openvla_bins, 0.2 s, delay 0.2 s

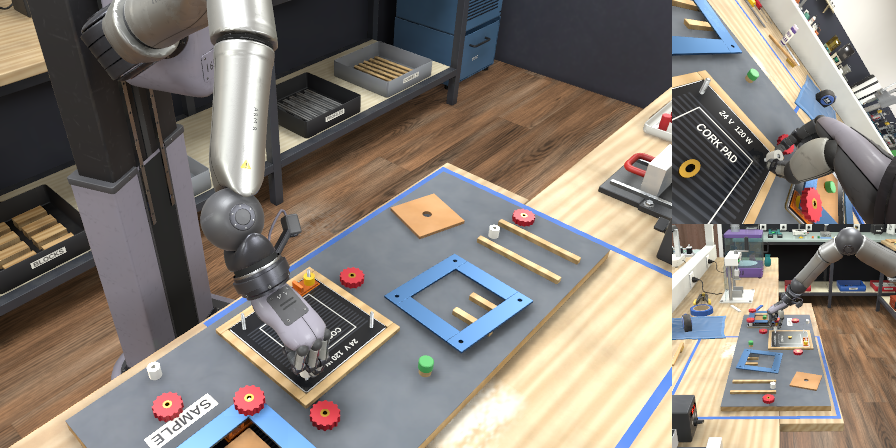R -36 169 771, 0 79 61, 72 43 -55, 4, tips 13 28 104, 13 50 105, 6 38 53, -8 36 47. Camera 660, 0 -79 -61

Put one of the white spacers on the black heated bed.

128 131 130 128 128 128 0 128 128 128 128 128 128 128 128 128 128 128 128
